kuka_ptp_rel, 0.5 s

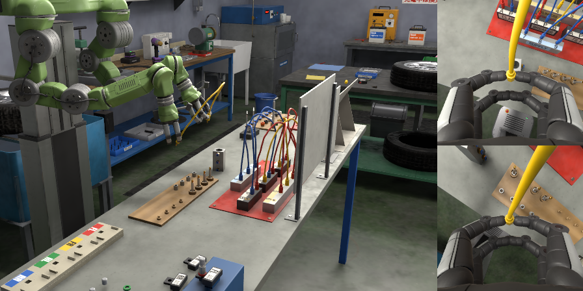R joints -28 -21 88 45 48 -128 127, 470 22 164, 13 11 -99, 62 -79 -1, 9, tips 19 -13 131, 18 12 131, -18 4 129, -18 -6 129. L joints -3 -47 84 83 25 -110 143, 494 222 198, 49 16 -86, 30 -95 0, 9, tips 18 13 130, 18 -12 130, -18 -5 129, -18 5 128. Torso joints 798. Base. Camera 1338 -1328 720, -43 84 -34, 89 45 1

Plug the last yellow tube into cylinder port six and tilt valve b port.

R: PTP_REL {A1 1.28, A2 -0.18, A3 1.11, A4 -0.35, A5 0.23, A6 -0.83, A7 1.12}
R: GRIP(0.0)
L: PTP_REL {A1 -6.84, A2 -5.11, A3 -3.76, A4 5.73, A5 -11.41, A6 4.75, A7 10.69}
L: GRIP(0.0)
L: SET_thumb({thumb_x -0.2, thumb_y 2.7, thumb_z 3.0})
L: SET_index({index_x 0.0, index_y -4.0, index_z 5.0})
L: SET_middle({middle_x 0.0, middle_y -4.0, middle_z 4.9})
L: SET_ring({ring_x 0.0, ring_y 3.9, ring_z 4.9})
